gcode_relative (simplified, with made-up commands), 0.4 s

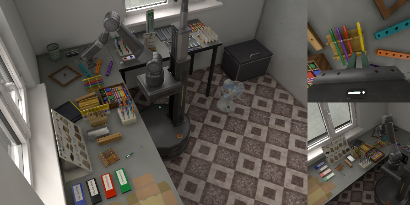R 476 -295 87, -1 -3 -100, -18 -98 3, 15. Base. Camera 735 1463 1514, -28 -63 -72, -90 43 -2

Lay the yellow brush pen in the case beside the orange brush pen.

G91 G1 X9.0 Y-16.8 Z-20.1 A1.4 B-0.4 C5.0 S15.0
